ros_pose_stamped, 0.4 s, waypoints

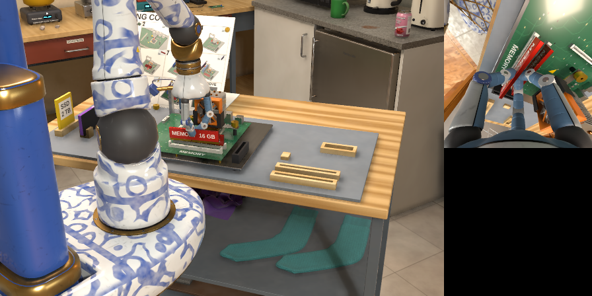R 383 152 86, 1 -5 -100, 93 38 -1, 1, tips 0 -12 145, 4 4 145, -6 4 144. Base. Camera -520 -761 638, 67 61 -43, 67 -74 -2
pose: {position: {x: 0.3826, y: 0.1519, z: 0.0856}, orientation: {x: 0.558, y: 0.830, z: -0.019, w: 0.019}}
gripper: {position: 0.0009}
thumb: {thumb_x: 0.0000, thumb_y: -0.0122, thumb_z: 0.1446}
index: {index_x: 0.0038, index_y: 0.0045, index_z: 0.1447}
middle: {middle_x: -0.0057, middle_y: 0.0044, middle_z: 0.1440}
base: {forward: 0.0000, left: 0.0000, turn_left: 0.000}

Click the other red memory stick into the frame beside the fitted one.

pose: {position: {x: 0.3832, y: 0.1505, z: 0.0806}, orientation: {x: 0.554, y: 0.832, z: -0.018, w: 0.025}}
gripper: {position: 0.0407}
thumb: {thumb_x: 0.0000, thumb_y: 0.0181, thumb_z: 0.1228}
index: {index_x: -0.0303, index_y: -0.0171, index_z: 0.1062}
middle: {middle_x: 0.0282, middle_y: -0.0169, middle_z: 0.1075}
base: {forward: 0.0000, left: -0.0001, turn_left: 0.000}
